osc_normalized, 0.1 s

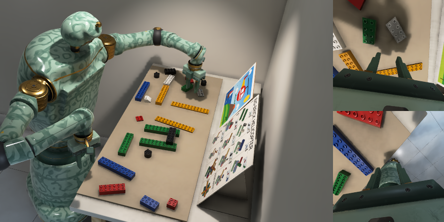R 383 -282 65, 1 0 -100, -43 -90 0, 43. L 536 409 67, 0 0 -100, 95 -30 0, 43. Base. Camera 1032 -1075 1084, -31 74 -60, 90 44 7

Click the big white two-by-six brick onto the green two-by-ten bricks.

[0.000, 0.000, 0.000, 0.000, 0.000, 0.000, 0.21, 0.000, 0.000, 0.000, 0.000, 0.000, 0.000, 0.21, 0.012, -0.097, 0.088]
